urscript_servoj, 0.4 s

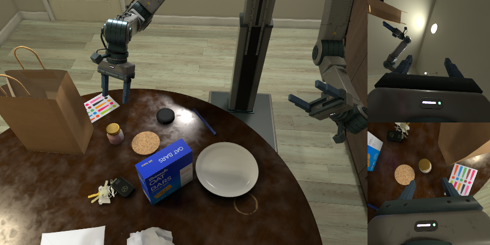R joints 19 43 100 35 -93 25, 600 -521 148, 40 -14 -91, -34 -94 -1, 70. L joints 27 0 71 120 -86 -159, 633 59 243, 0 -87 50, 25 48 84, 85. Torso joints 871. Camera 1231 -203 820, -62 -9 -78, -11 99 -3
servoj([0.3277, 0.7534, 1.7498, 0.6103, -1.6289, 0.4340]) # right
rq_move(93) # right
servoj([0.4641, 0.0010, 1.2416, 2.0912, -1.5064, -2.7756]) # left
rq_move(58) # left
set_torso([0.871])

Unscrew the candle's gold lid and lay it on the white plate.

servoj([0.4046, 0.6485, 1.5934, 0.5073, -1.5791, 0.3314]) # right
servoj([0.4661, 0.0013, 1.2370, 2.0917, -1.5075, -2.7767]) # left
